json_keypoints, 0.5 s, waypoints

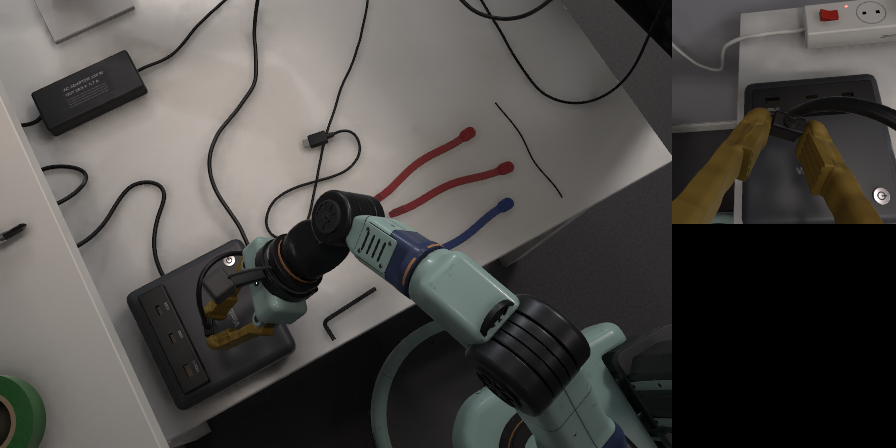R 320 -307 143, 73 2 -69, -23 -94 -26, 20. Camera 252 -177 895, -13 -22 -97, -88 48 1
{"arm": {"points": [232.8, -309.1, 225.7, 324.4, -288.1, 148.4, 315.4, -325.6, 137.9]}}

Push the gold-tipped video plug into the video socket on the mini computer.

{"arm": {"points": [280.4, -290.4, 195.1, 369.2, -279.7, 114.4, 371.1, -299.8, 116.4]}}
